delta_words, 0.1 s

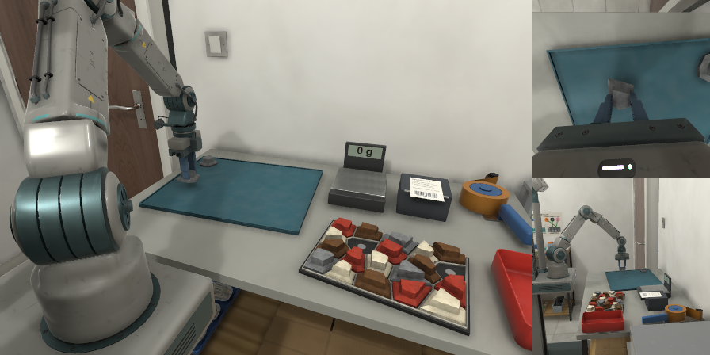R -237 395 869, 0 100 0, 29 0 96, 30. Base. Camera 455, 0 43 90, 100 1 0

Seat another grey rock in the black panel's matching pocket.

R right 51 up 12 near 34 cw 15 close 10 B500500500
